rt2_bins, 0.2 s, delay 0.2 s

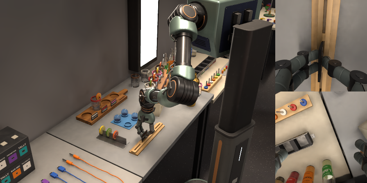R 504 -321 234, 0 0 -100, 1 100 0, 111, tips 0 -65 146, 12 63 147, -12 63 147. L 168 351 52, 7 3 -100, -94 -35 -8, 0, tips 0 8 146, 12 -9 146, -12 -9 146. Base. Camera -772 1127 970, 69 -54 -48, -61 -79 0

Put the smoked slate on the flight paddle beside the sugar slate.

0 101 142 109 128 128 121 83 128 131 128 128 123 128 128 123 128 163 119 136 130 128 128 255 128 128 128 128 128 128 128 128 128 128 128 128
